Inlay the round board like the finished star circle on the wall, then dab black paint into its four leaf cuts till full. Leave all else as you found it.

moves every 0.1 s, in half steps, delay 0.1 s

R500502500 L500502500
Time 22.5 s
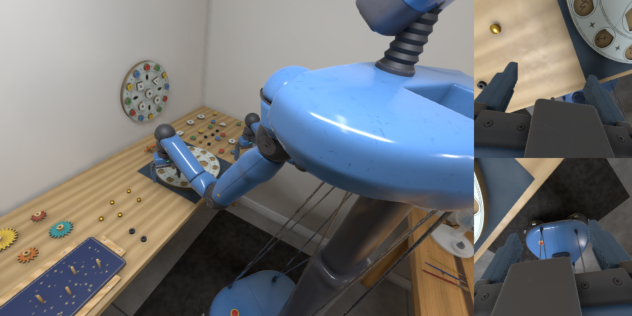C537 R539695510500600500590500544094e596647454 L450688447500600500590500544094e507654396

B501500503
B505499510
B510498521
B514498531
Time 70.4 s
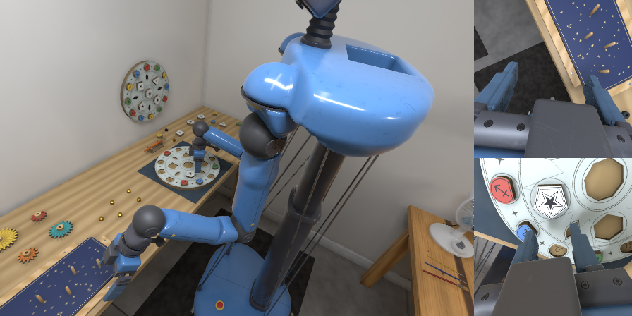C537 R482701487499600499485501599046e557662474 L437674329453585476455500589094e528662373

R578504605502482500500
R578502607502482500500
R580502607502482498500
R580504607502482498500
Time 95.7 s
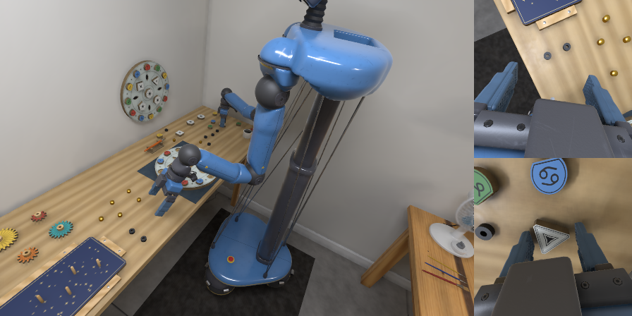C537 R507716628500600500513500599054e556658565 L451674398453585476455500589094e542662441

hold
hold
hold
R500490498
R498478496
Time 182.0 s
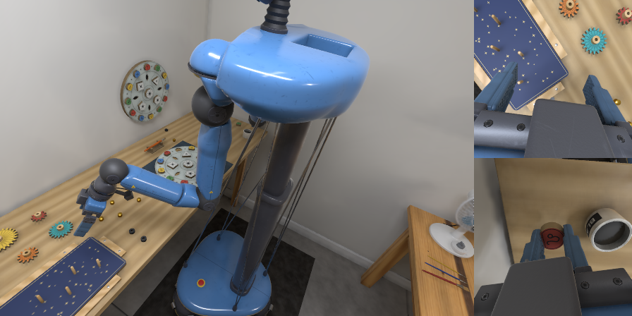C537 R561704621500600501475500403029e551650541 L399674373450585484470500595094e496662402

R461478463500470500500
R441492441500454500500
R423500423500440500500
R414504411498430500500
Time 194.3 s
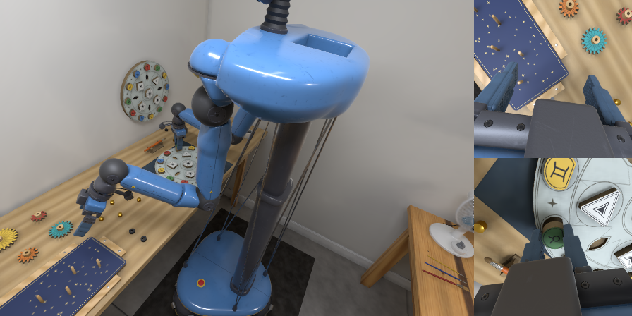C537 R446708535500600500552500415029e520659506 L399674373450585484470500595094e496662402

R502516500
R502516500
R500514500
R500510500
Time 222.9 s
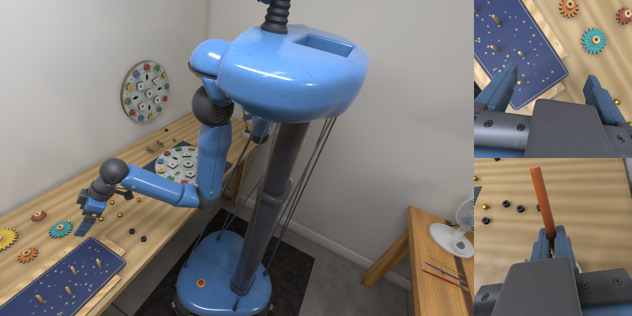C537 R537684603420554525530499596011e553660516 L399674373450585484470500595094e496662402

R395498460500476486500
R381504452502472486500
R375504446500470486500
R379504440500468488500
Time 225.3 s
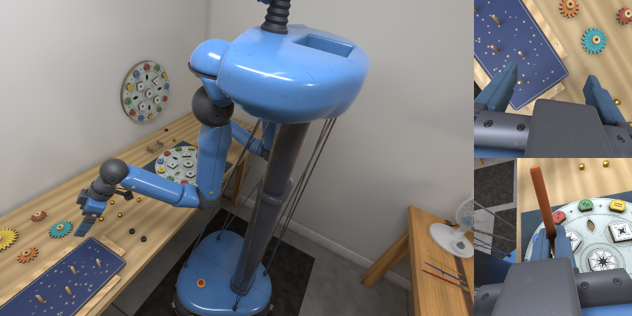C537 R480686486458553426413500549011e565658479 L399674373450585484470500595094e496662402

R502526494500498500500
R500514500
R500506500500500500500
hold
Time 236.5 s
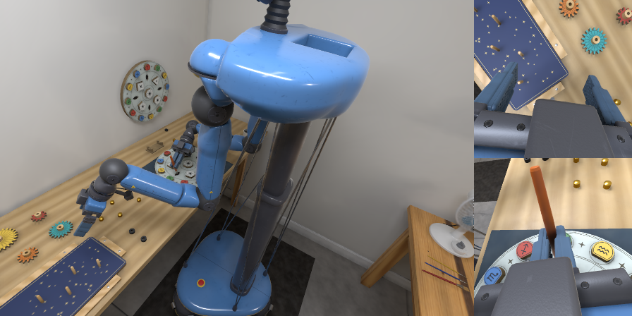C537 R451695475473552419405500532011e543662497 L399674373450585484470500595094e496662402

R500482502
R496476508504500498500
R490474516508500496500
R479484532516500492500
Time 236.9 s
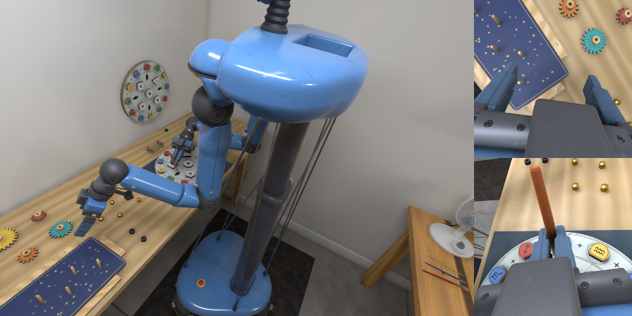C537 R451691475473554420405500532011e542662497 L399674373450585484470500595094e496662402

R467498551524502488500
R455506569534504483500
R449510583542504479500
R444510591546504479500
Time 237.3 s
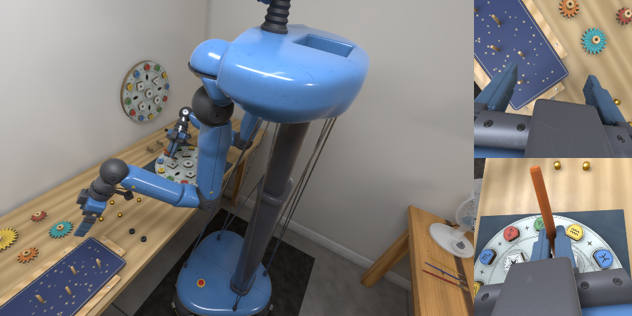C537 R442690489478572434406503535011e532662500 L399674373450585484470500595094e496662402

R442510595548506479500
R442510597550506479500
R442510597550506479500
R442518597550506481500
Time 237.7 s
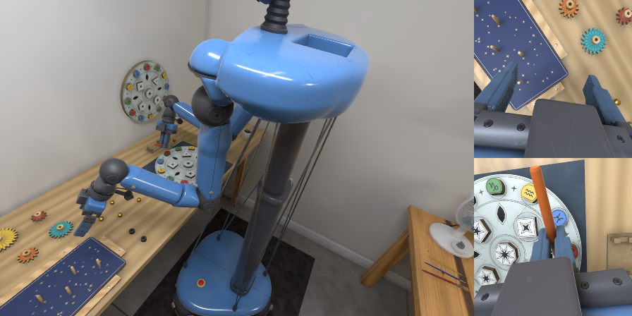C537 R430692510490593465409506540011e512656506 L399674373450585484470500595094e496662402

R442530597548506481500
R446540591546506483500
R451546583544506487500
R461548567536504491500
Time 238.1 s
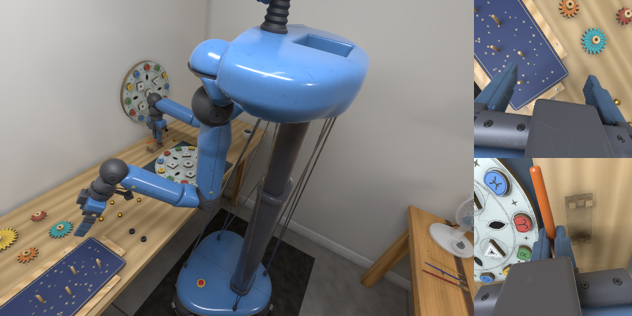C537 R418698530504600500411504546011e494646510 L399674373450585484470500595094e496662402

R473546550526502492500
R484538528516502496500
R492528512508500498500
hold
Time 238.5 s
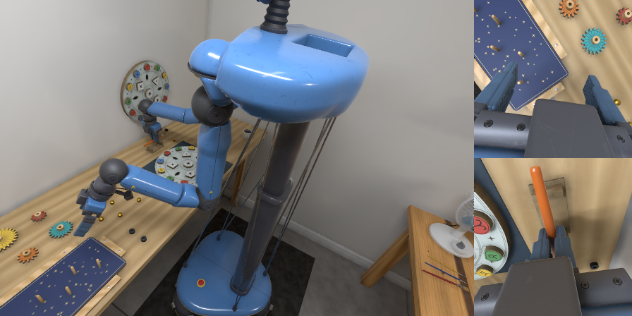C537 R412706540510598516413500549011e484638511 L399674373450585484470500595094e496662402

hold
hold
hold
R500512500
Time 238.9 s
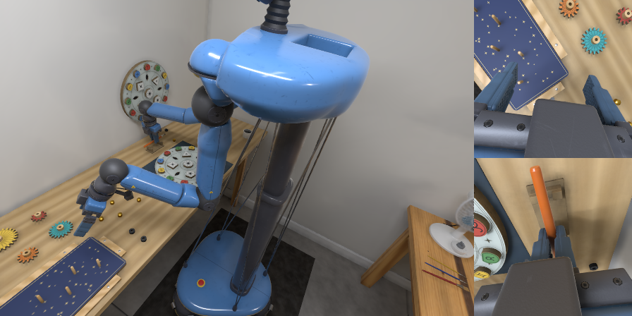C537 R412707540510598517412500548011e483637511 L399674373450585484470500595094e496662402

R500518500
R500520500
R500522500
R500522500
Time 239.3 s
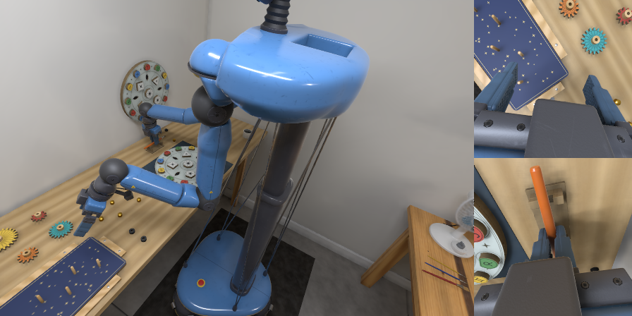C537 R412711540510598517412500548011e483637511 L399674373450585484470500595094e496662402

R500518500
R500514500
R500512500
hold
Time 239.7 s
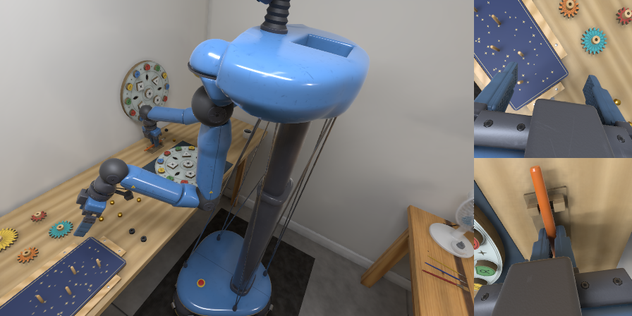C537 R412714540510598517412500548011e482636512 L399674373450585484470500595094e496662402

hold
hold
R500502500500502500527
hold
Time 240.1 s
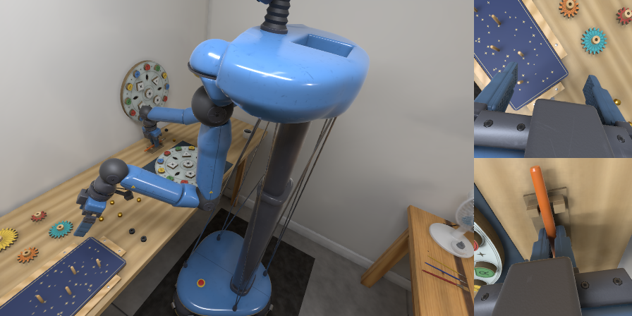C537 R412714540510598517412500548011e481635512 L399674373450585484470500595094e496662402

hold
hold
hold
hold
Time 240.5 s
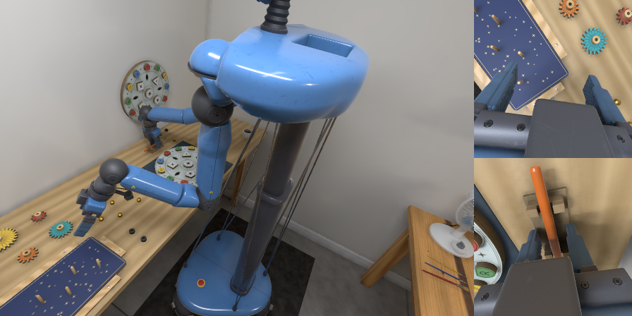C537 R412714540510598517413500549038e481635512 L399674373450585484470500595094e496662402

R500498500
R500486500
R502470500502500502500
R508454504502504502500
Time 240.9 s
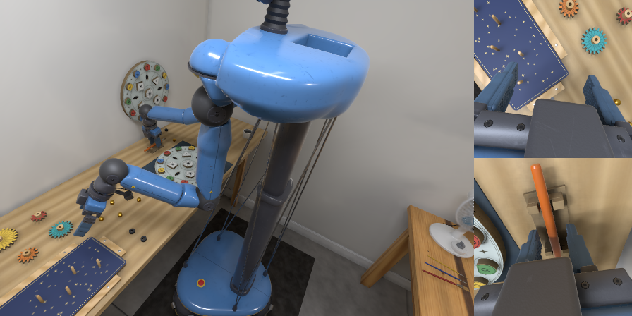C537 R412713540510598517413500549038e482636512 L399674373450585484470500595094e496662402

R520444510502512504500
R538438519504524510500
R562440529504538516522
R581446541506552520500
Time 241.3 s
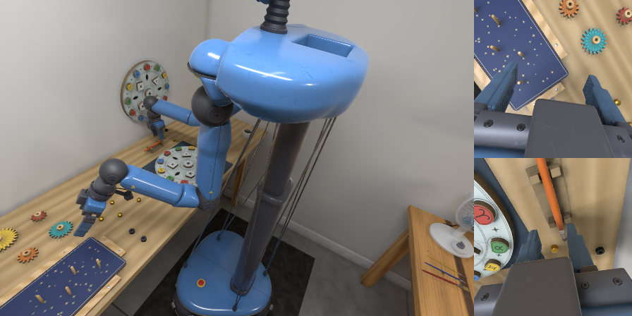C537 R417701542507598518418495557038e490643511 L399674373450585484470500595094e496662402

R595460548506560524500
R603478552504564528500
R603492550502566528500
R597500548502562526500
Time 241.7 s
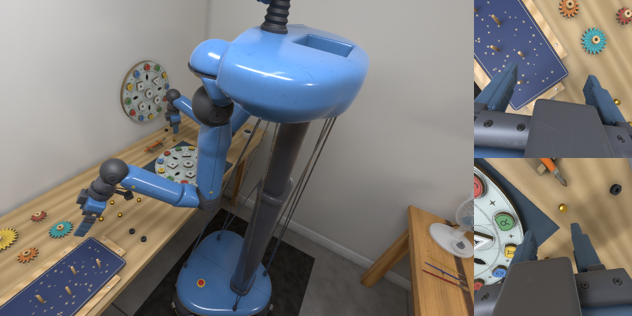C537 R439691553495598521457479588056e510655510 L399674373450585484470500595094e496662402

R583504541502552522500
R563504531500540518500
R540502521498526512500
R522502512500514506500
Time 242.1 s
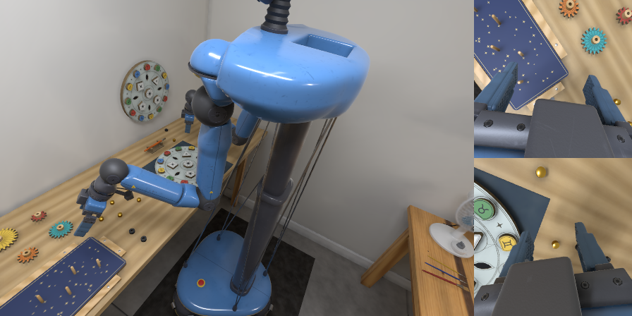C537 R456691561487596524494475597060e527660507 L399674373450585484470500595094e496662402

R508502504500506502500
hold
R500502500
hold
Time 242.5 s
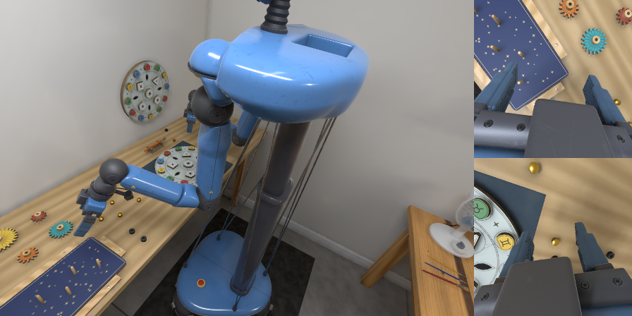C537 R458691562487596524499476597060e529661506 L399674373450585484470500595094e496662402

hold
hold
hold
hold
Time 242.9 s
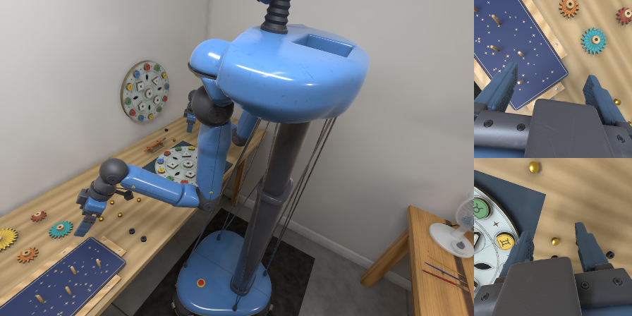C537 R458691562487596524499476597060e529661506 L399674373450585484470500595094e496662402

hold
hold
hold
hold
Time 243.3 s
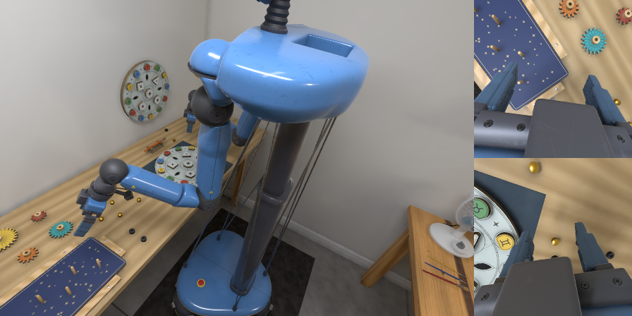C537 R458691562487596524499476597060e529661506 L399674373450585484470500595094e496662402

hold
hold
hold
hold
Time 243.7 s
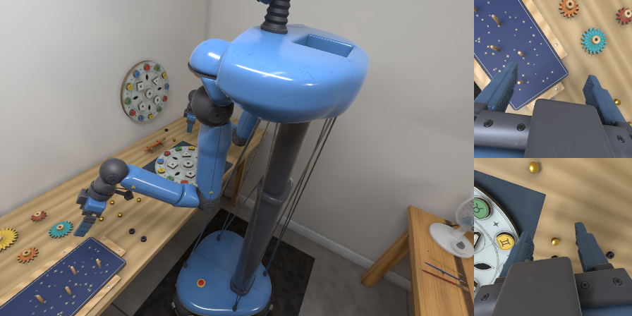C537 R458691562487596524499476597060e529661506 L399674373450585484470500595094e496662402

hold
hold
hold
hold
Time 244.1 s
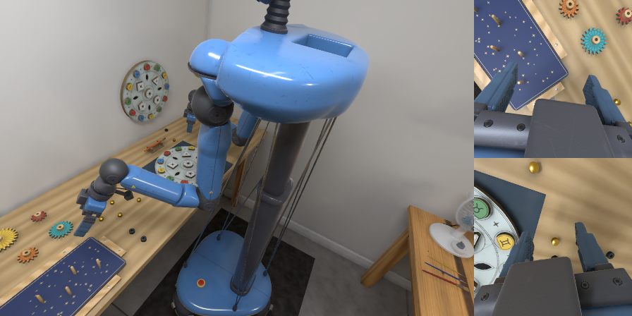C537 R458691562487596524499476597060e529661506 L399674373450585484470500595094e496662402

done
